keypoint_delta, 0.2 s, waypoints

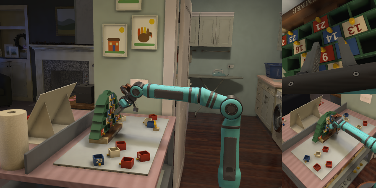R -146 457 1713, -59 74 32, -49 -1 -87, 34. Base. Camera 638, 0 19 98, 100 -2 0

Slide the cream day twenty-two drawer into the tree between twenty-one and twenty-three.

R518509518583511535530511557
